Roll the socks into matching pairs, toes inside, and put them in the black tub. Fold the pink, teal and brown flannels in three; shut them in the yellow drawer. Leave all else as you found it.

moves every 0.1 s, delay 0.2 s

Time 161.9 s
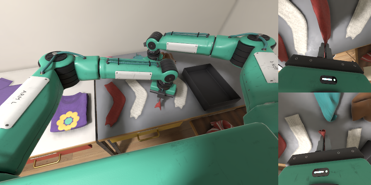C554 R520637387499600500581501558004e599563341 L528636336500600499595500468005e437566322 E488554

R474492493e480496508 L474493493
R468492491 L467492492
R468493491 L468493491
R471495492 L471495492e472493497
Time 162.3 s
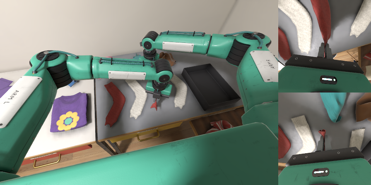C554 R512635385499600500581500558004e595562343 L521635334501600500595499468005e432566322 E488554

R472495492 L472496492
R471496492 L471496492500500501500
R470497491 L470497492
R470498491e472500506 L469498492
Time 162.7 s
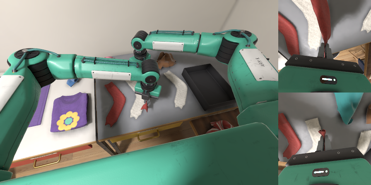C554 R500633382499600500581501558004e586562346 L509633331500600500595499468005e419563321 E488554

R471499492 L470499492
R470500492 L470500492
R469501491 L469502491
R467503491 L467504491e468498487
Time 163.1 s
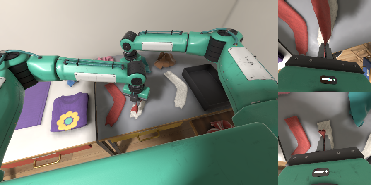C554 R488633379500600500581500558004e576561348 L497632328500600500595500468005e407562318 E488554

R466504491 L466505491
R466506491 L466506491
R468507491e467506499 L467507492
R471508491e470505498 L470508493
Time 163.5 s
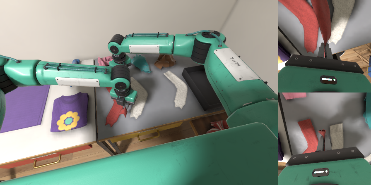C554 R474635376500600500581500558004e564564349 L483635325500600500595500468005e394561312 E488554

R475508492e471505498 L474508493
R480508494 L480509494
R486507496 L486508496
R492508497 L492508497
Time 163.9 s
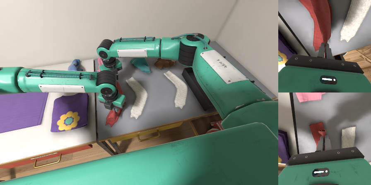C554 R462639373500600500581500558004e552566348 L470638322500600500595500468005e383563305 E488554

R496508498 L495508498
R497508498 L497508499
R497508499 L497508499501500500500
R498509499 L498509498
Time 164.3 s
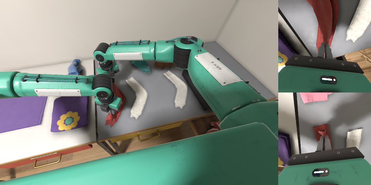C554 R458642372499600500581500558004e547568347 L466642321500600499595500468005e379564302 E488554

R498509498 L498510498
R499510498 L499510499
R500509499 L500509499
R501505500 L501505499
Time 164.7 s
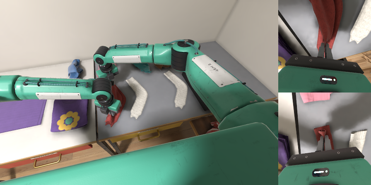C554 R456646371499600500581500558004e545571347 L465647321500600500595500468005e378567301 E488554

hold
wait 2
R500499499
hold
L501500500
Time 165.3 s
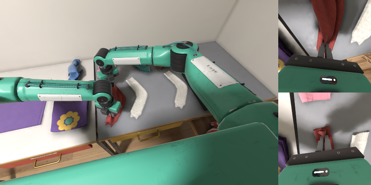C554 R456649372499600500581500558004e545572346 L465649321500600500595500468005e378568301 E488554

L502500500
hold
hold
R501499499
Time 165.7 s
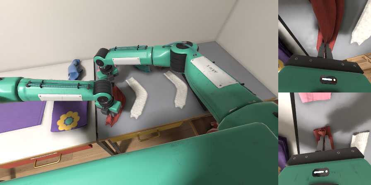C554 R456649372499600500581500558004e544572346 L465649321500600500595500468005e378569301 E488554

R501499499500500500514 L500499499500500500513
hold
hold
hold
hold
